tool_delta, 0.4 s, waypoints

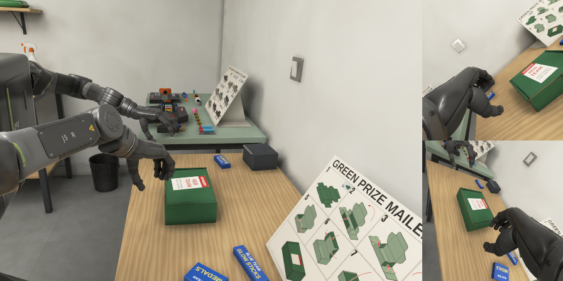R -135 353 654, 10 98 15, 59 -18 79, 40, tips 15 19 125, 21 74 125, 4 75 126, -13 75 122, -28 77 109. L -160 373 1015, 48 88 -3, -88 48 6, 60, tips 15 -9 125, 21 -84 126, 4 -84 125, -12 -85 122, -28 -87 109. Base. Camera 1325, 1 35 94, 100 -4 0

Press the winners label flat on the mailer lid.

R500499500501500500499t500500499i500501500m500500500r500500500l500500501 L501501501500500500501t500500500i501501500m500500500r500500500l500500500 B500499500
